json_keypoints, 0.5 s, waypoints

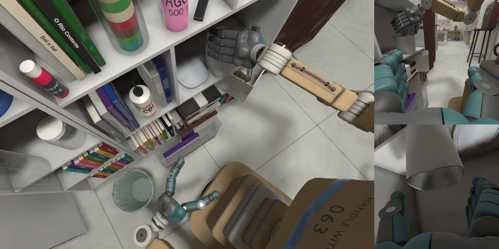R 557 -501 203, 68 -42 -60, 64 74 20, 156, tips 0 -95 181, 43 93 183, 14 93 183, -14 93 183, -43 93 183. L 351 24 88, -9 -100 1, -100 9 0, 155, tips 0 92 181, 43 -89 184, 14 -89 184, -14 -89 184, -43 -89 184. Camera 360 61 863, 19 -24 -95, -79 -61 -1
{"right": {"points": [475.6, -450.7, 274.2, 501.1, -566.9, 184.7, 613.6, -435.9, 220.4], "thumb": [0.0, -95.3, 180.6], "index": [42.7, 92.9, 183.2], "middle": [14.2, 92.9, 183.2], "ring": [-14.2, 92.9, 183.2], "little": [-42.7, 92.9, 183.2]}, "left": {"points": [361.0, 143.9, 86.4, 263.7, 31.9, 88.2, 437.7, 16.8, 87.4], "thumb": [0.0, 91.9, 180.6], "index": [42.7, -88.6, 183.8], "middle": [14.2, -88.6, 183.8], "ring": [-14.2, -88.6, 183.8], "little": [-42.7, -88.6, 183.8]}}

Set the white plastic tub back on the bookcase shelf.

{"right": {"points": [379.4, -410.9, 286.6, 404.4, -527.3, 197.1, 517.4, -396.4, 232.4], "thumb": [0.0, -95.7, 180.8], "index": [42.7, 92.8, 183.3], "middle": [14.2, 92.8, 183.3], "ring": [-14.2, 92.8, 183.3], "little": [-42.7, 92.8, 183.3]}, "left": {"points": [361.2, 143.7, 86.6, 263.9, 31.6, 88.4, 437.9, 16.6, 87.5], "thumb": [0.0, 92.2, 180.9], "index": [42.7, -89.0, 183.9], "middle": [14.2, -87.6, 183.8], "ring": [-14.2, -87.6, 183.8], "little": [-42.7, -87.6, 183.8]}}
